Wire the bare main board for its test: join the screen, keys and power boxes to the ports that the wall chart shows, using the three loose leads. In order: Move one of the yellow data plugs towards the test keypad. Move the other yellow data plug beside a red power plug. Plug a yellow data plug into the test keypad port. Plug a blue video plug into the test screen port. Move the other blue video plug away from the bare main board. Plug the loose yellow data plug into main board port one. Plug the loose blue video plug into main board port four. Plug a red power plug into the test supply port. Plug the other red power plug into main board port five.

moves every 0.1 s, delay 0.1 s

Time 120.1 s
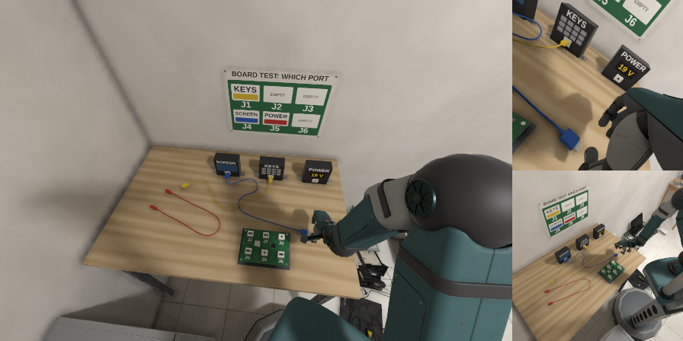C551 R552687327488599503522499598022t516521607i517572608m506544574e554550276 E538551

hold
R500501500
R496505501500500501500
R490510503500500502500
R486515503500500503500
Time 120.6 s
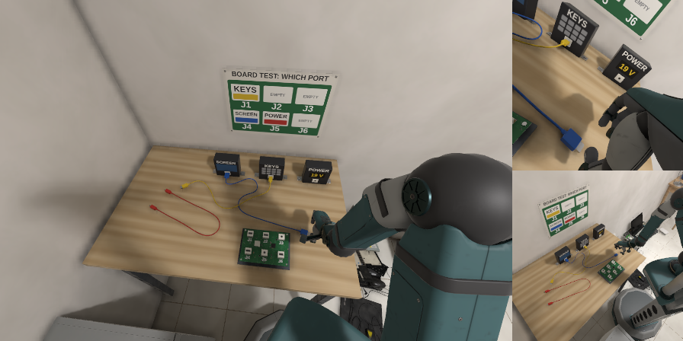C551 R551689328487599504522499597022t516521607i517572608m506544574e554551277 E538551

R485517503500500503500
R489516502
R493513501501500501500
R497510500
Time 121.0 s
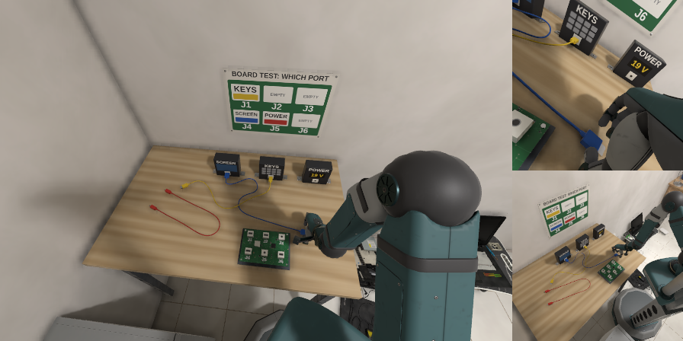C551 R546695329484599504522500598022t516521607i517572608m506544574e551557283 E538551

R498508500500500500500
R499505500
hold
hold
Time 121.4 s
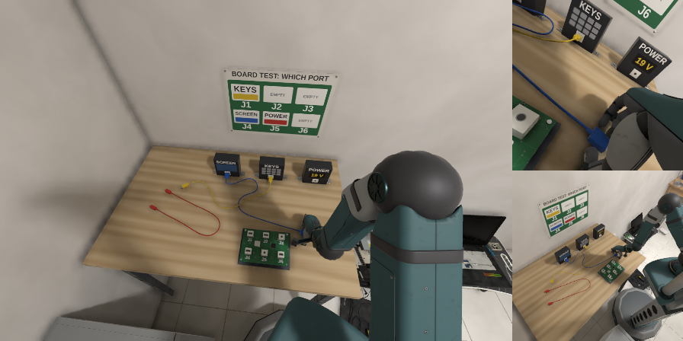C551 R545698329483599504522500598022t516521607i517572608m506544574e551560286 E538551

Rt501505500i501495500
hold
Ri501495500
Rt500502500i500495500
Rt500502500i500495500
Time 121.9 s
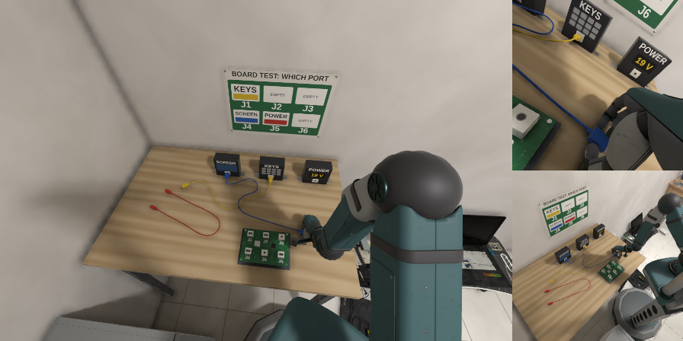C551 R545698329483599504522500598015t517525607i518567608m506544574e551560287 E538551

Rt500502500i500495500
Rt501503500i501495500
Rt501504500i501494500
Rt500500499i500499499
